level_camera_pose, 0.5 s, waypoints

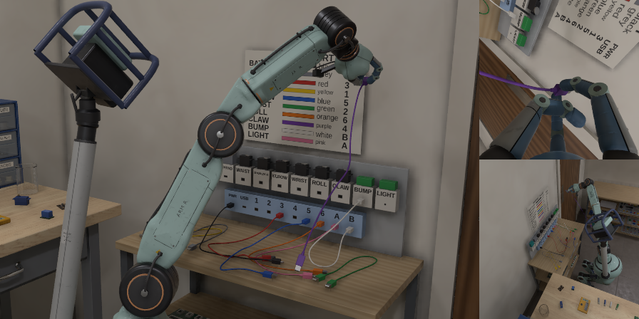R 325 123 1498, 45 53 72, 28 -85 44, 20, tips 0 28 100, 13 2 141, -13 2 142. Base. Camera 652, 0 22 98, 100 -1 0
R581531624545553572528415544020t500500500i500500500m500500500 B500500500

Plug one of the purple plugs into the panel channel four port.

R581527625546550573527414542006i483498491m517498491
